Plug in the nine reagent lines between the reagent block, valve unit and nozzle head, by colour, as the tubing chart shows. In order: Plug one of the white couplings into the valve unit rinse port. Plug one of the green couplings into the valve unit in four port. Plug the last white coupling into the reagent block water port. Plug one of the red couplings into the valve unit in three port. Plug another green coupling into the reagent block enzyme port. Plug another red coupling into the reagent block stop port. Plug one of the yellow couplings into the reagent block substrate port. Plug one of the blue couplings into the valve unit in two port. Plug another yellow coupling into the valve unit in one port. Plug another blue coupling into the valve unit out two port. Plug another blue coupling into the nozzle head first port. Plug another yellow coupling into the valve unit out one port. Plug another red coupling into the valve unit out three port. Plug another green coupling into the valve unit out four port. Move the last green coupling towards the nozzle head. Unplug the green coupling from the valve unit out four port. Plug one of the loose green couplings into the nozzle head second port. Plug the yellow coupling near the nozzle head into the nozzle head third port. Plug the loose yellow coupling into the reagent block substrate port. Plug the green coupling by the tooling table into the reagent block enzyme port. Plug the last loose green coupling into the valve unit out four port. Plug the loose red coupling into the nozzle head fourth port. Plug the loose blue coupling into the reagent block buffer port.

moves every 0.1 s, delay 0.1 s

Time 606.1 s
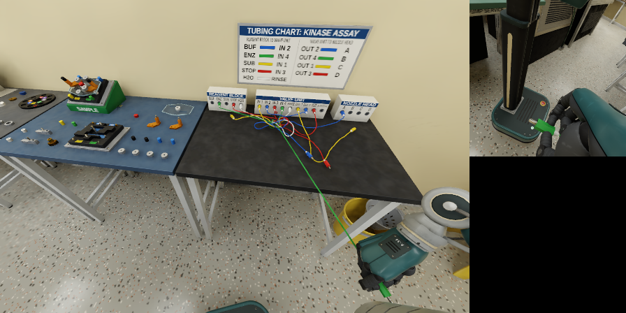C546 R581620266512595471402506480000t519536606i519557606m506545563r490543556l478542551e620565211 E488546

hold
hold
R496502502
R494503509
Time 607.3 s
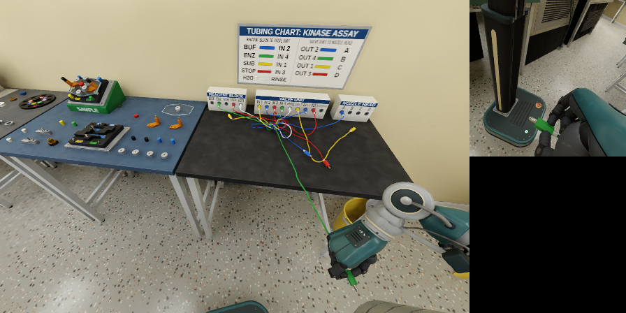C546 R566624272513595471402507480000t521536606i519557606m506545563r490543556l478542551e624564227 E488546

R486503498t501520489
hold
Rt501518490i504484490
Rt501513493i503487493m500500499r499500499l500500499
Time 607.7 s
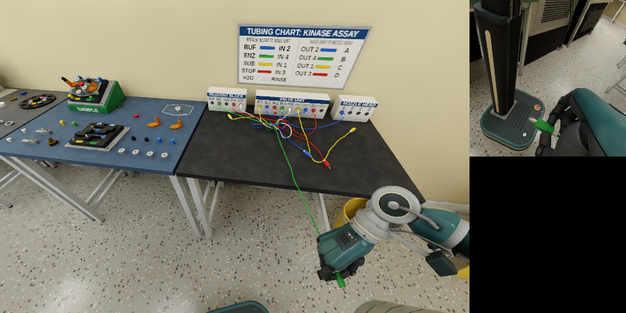C546 R562625272512595471402507480000t520536606i519557606m506545563r490543556l478542551e625564229 E488546

Rt501509496i502491496
Rt500508496i501492496
R499500501
Ri502492495m500500501l500500501
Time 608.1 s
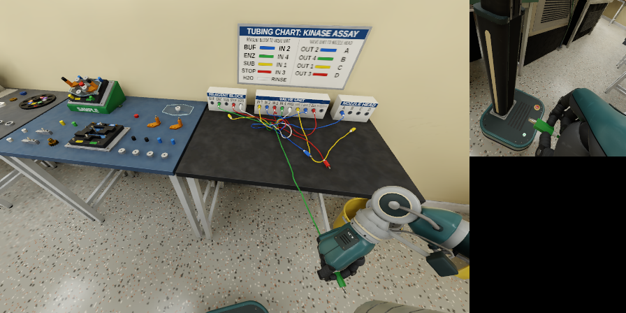C546 R563625272512595471402507480001t519535607i519557607m506545562r489543555l478542550e625564229 E488546

hold
hold
hold
hold
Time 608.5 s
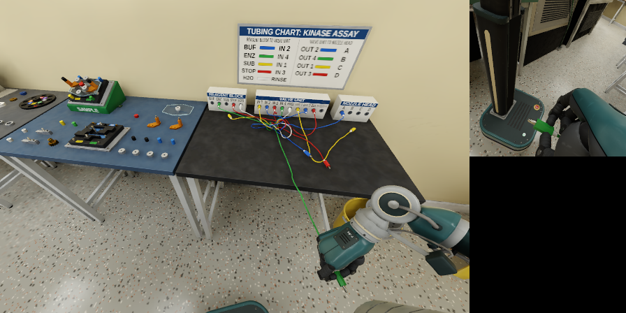C546 R562625272512595471402507480001t519535607i519557607m506545563r489543555l477542551e625564229 E488546

hold
R500499497
R500499494
R499500493
R499500494
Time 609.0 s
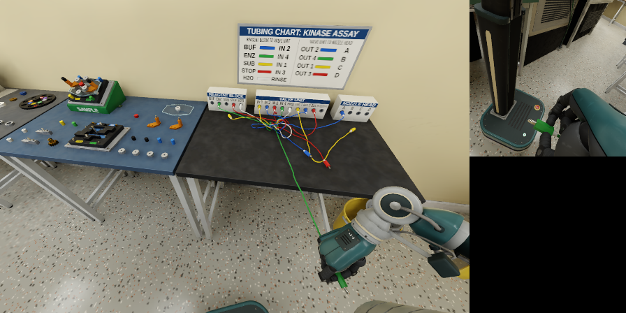C546 R563625270512595471402507480001t519535607i519557607m506545563r489543555l477542551e624564227 E488546

R500500494
R500499493
R499499493t501511495i501491495l501500500
R499500493t502514493i502489494
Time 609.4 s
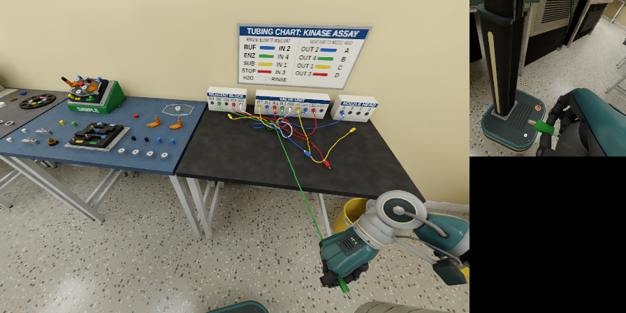C546 R563625268512595471402507480001t518535607i519557607m506545563r489543555l477542551e624563224 E488546

R500500492t502516491i502487492
R500500492t503517490i501485490
R500500491t504519488i498484488
R499500491t505520488i502482488e497503490
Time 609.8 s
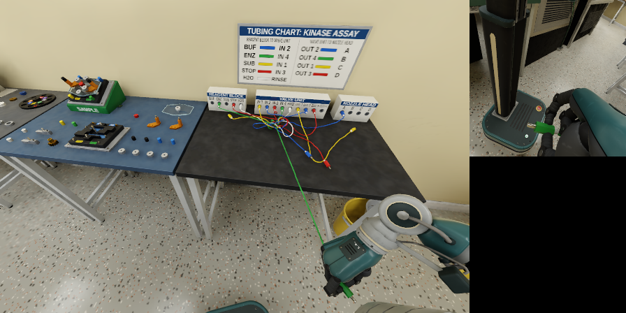C546 R563625266512595471402507481000t517535606i519557606m506545563r489543555l478542550e623563221 E488546

R499499491i504483489
R500499491
R500500490
R500500490
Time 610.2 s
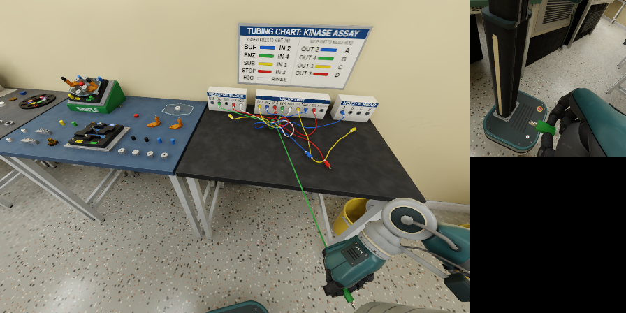C546 R563625264512595471402507480000t517536606i519557606m506545563r489543555l478542550e622564218 E488546

R500500490
R499500490
R499500489
R500500489
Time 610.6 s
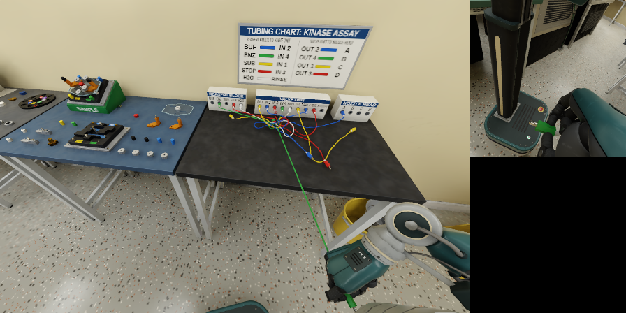C546 R563625261512595471402507481000t517536606i519557606m506545563r489543555l478542550e622563215 E488546

R500500489
R499500499
hold
hold
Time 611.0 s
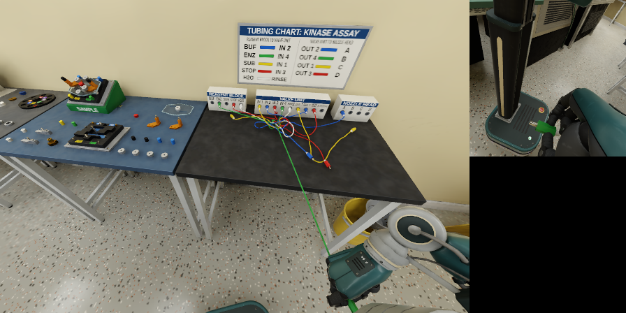C546 R564625261512595471402507480000t517536606i519557606m506545563r489543555l478542550e622563216 E488546

hold
hold
hold
hold
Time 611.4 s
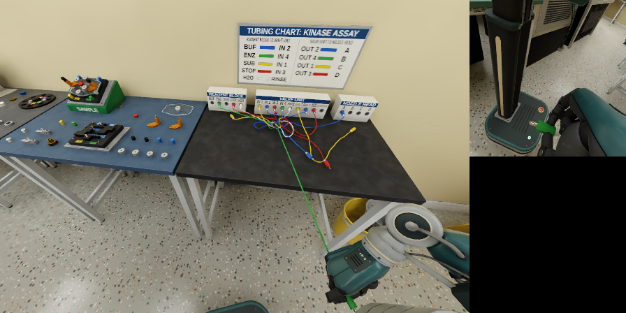C546 R564625261512595471402507481000t517536606i519557606m506545563r489543555l478542550e622563216 E488546

hold
hold
hold
R500497504
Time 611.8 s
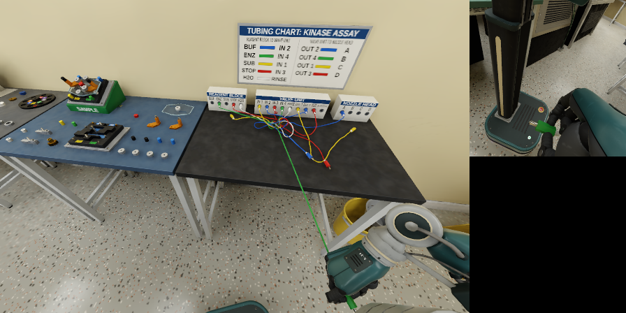C546 R564625261512595471402507481000t517536606i519557606m506545563r489543555l478542550e622563216 E488546

R501495512
R502494518
R503494519
R506493521501499500500e503503517
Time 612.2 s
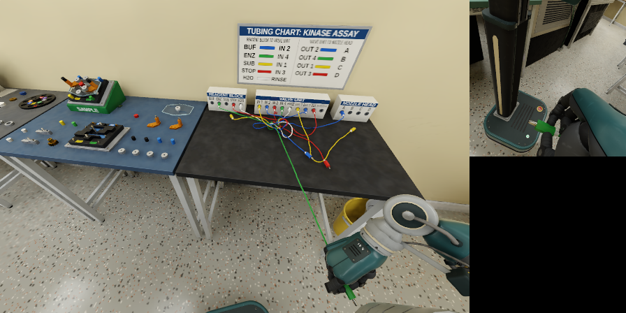C546 R564623268512595471402506480000t518536606i519557606m506545563r489543555l478542550e624562224 E488546

R513492522501498500500e502503515
R526492519500495500500t504517491i503487493e502500508
R538493515500492500500t503512494i502490495m500500499l500500499e500500505
R544493513500490499500t503510495i502492496e500502503
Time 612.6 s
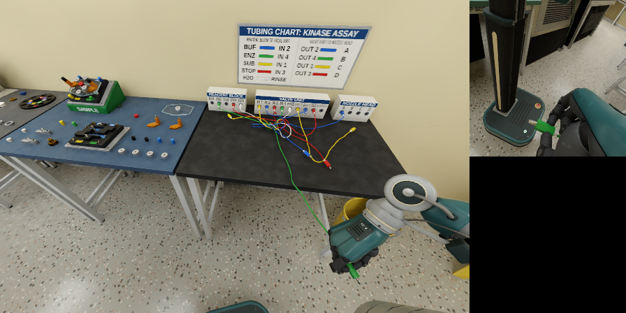C546 R573620276513595472403506475001t519535606i519557606m506545563r489543555l478542550e625563228 E488546

R545492513500490499500t502513494i502490495l501500500
R544492513500491499500t501515492i502488493l501500501
R543492512500491499500t501517490i502486491m500500501e503483509
R536493510500492499500t502519489i503484490e503480510
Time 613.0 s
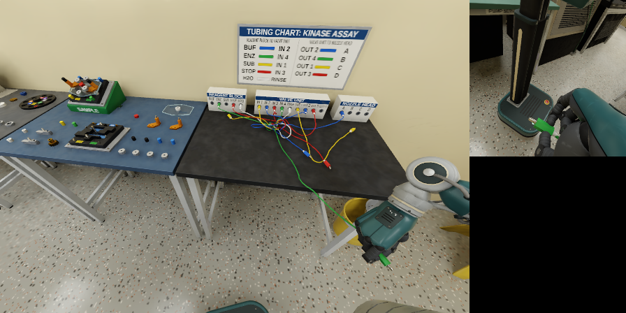C546 R592617282517595474407506463001t520535607i519557607m506545562r489543555l478542550e625561230 E488546

R527495508499493499500t502520487i503482488e502486510
R514497504e501493506
R504499501t502516491i503486492
Rt501512494i502490495m500500499l500500499
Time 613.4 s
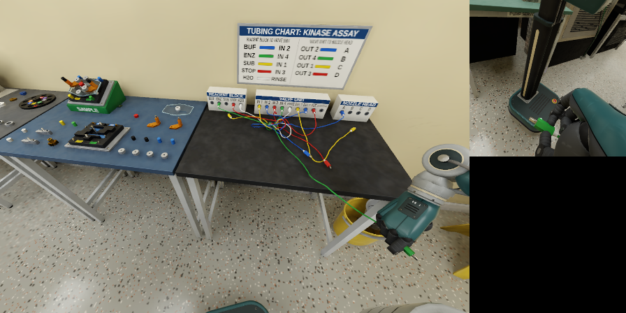C546 R602615285519595475411506456000t520536606i519557606m506545563r489543555l478542550e625557233 E488546

Rt500509496i501493497
Ri501492496
Rl501500501 B505496500
B514489500
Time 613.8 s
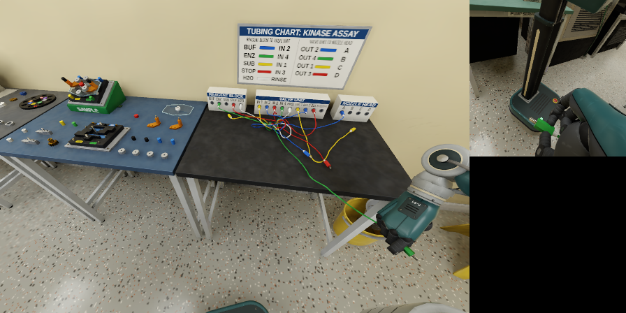C546 R602615285519595475411506456001t520535607i518558607m506545562r489543555l477542550e626557234 E488546

B525480500
B536472501
B544466501
B548462501
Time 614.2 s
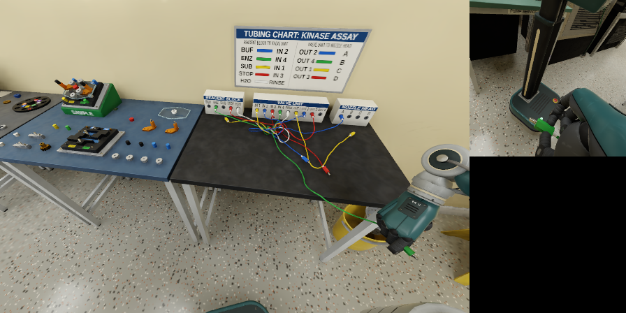C546 R603615285519595475411507456001t520535607i518558607m506545562r489543555l478542550e627557237 E488546

B548461501
B546463501
B541468500
B534474500
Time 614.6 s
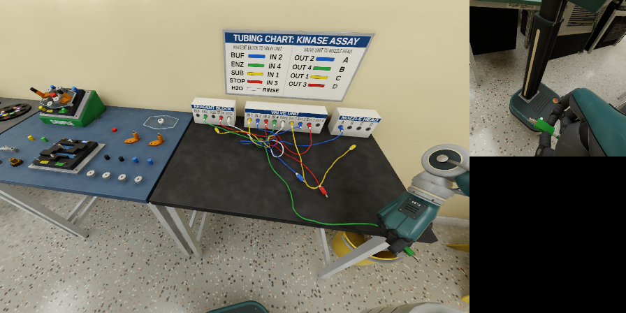C546 R602615284519595475411506456001t520535607i518558607m506545562r489543555l478542550e626557235 E488546

B524482500
B512491500
R499499497501500500500
hold
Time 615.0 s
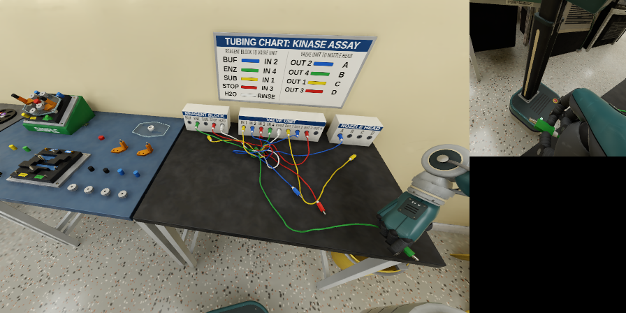C546 R602615284519595475411506456001t519535607i518558607m506545562r489543555l478542550e625557231 E488546

hold
hold
hold
hold
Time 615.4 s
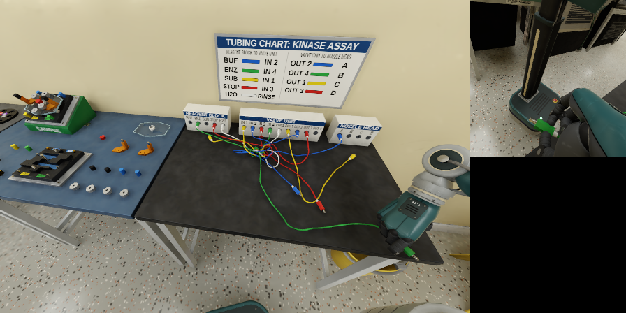C546 R602615285519595475411507456001t519535607i518558607m506545562r489543555l478542550e625557233 E488546

hold
R499500500500499500500
R503501504500491500500e502494510
R506502509500482500500
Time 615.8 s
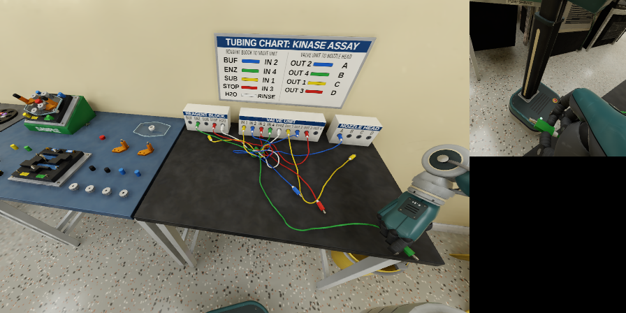C546 R603615285520595476411506454001t519535607i518558607m506545562r489543555l478542550e625556235 E488546

R509503513500476500500
R511504515500472499500t500509495m500500501
R512504516500469499500
R511504515500469500500t500510494i502490494
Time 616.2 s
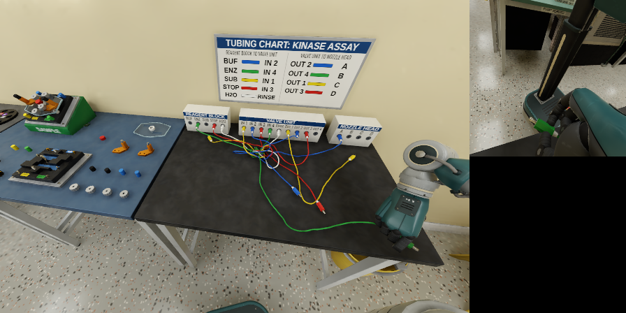C546 R607618291527595485434507425001t519535607i518558607m506545562r489543555l478542550e626555245 E488546

R511505515500469500500
R512504515500469499500t500509495i502491495
R512504515500470499500t500510495
R511505515500471500500t500513493i502489494
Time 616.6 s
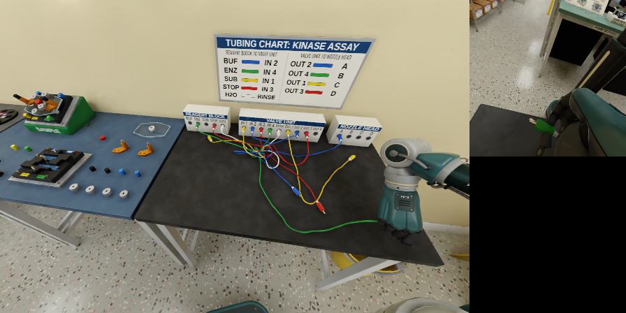C546 R613620298531595498474506404001t519535607i519557607m506545563r489543555l478542550e625555252 E488546

R508506515499473501500t501515492i502487493
R506507515497475501500t502517490i503485491
R505507515497476501500t502518489i503484490
R506508515497477501500t502514492i501487492m500500499
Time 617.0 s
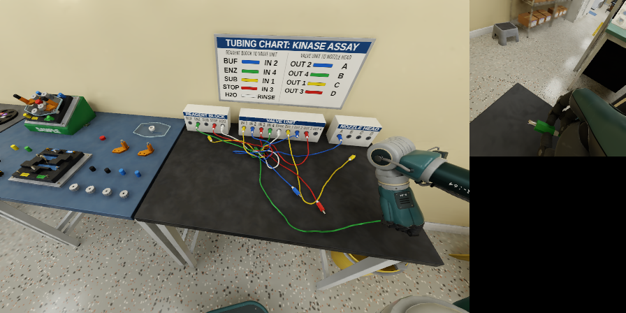C546 R617623305528596507513503401001t518536606i520557606m506545563r489543555l478542550e624556256 E488546

R506508515497477500500
R505508514497477500500t502510495i501491495
R504509513497478500500t502511494i500490494
R504510512497481499500t502510495i499491495
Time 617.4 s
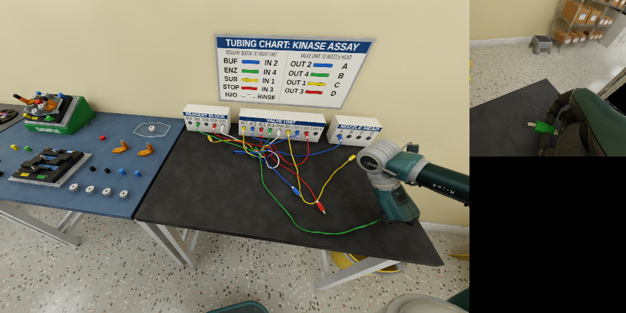C546 R619627312524596511545499411001t517535606i521557607m506545562r489543555l478542550e624556259 E488546

R503512508498487499500
R501513503499494500500t502509496i500492496m500500501
R500513500
R499510499
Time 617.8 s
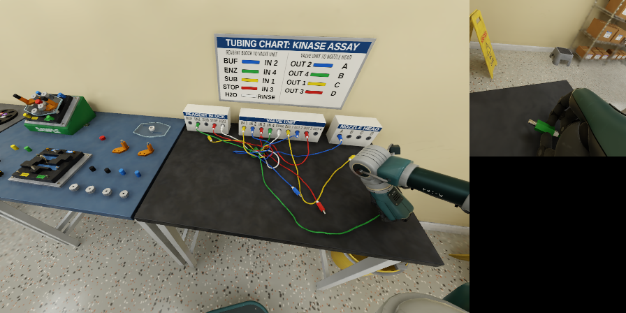C546 R621632315523597512559496419001t518535607i519557607m506545562r489543555l478542550e623557262 E488546

R499506499501500500500
hold
hold
hold
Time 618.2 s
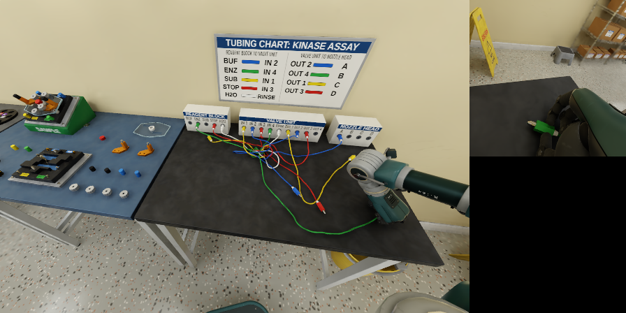C546 R621635316522597513559497419001t518535607i520557607m506545563r489543555l478542550e623557262 E488546

hold
hold
R499498498
hold
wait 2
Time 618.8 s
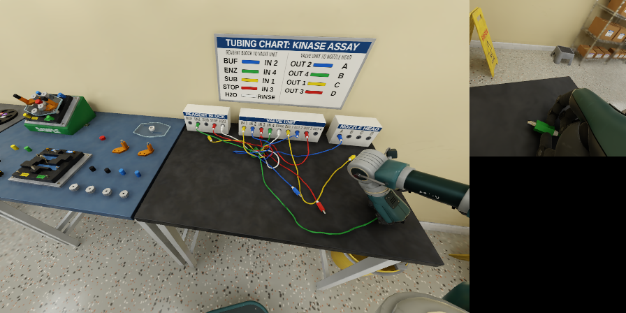C546 R621634315522597513559497419001t518535607i520557607m506545563r489543555l478542550e623557262 E488546

Rt501505498i500496498
Rt500501500i500499500
Rt500499500i500501500
Rt500498500i500501500
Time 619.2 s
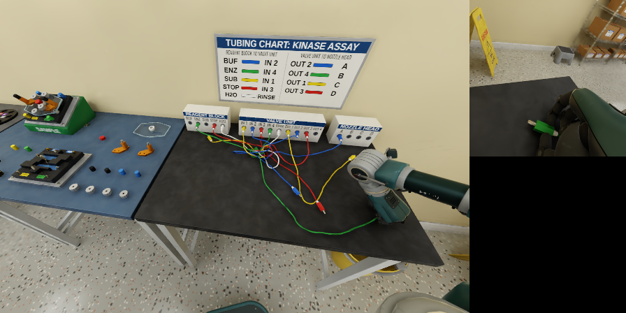C546 R621634315522597513559497419003t518534607i520558608m506545563r489543555l478542550e623557262 E488546

Rt500498499i500502499
Rt500497500i500502500
Rt500496500i500504500
Rt500498500i499504500m500499503r500498502l500499502
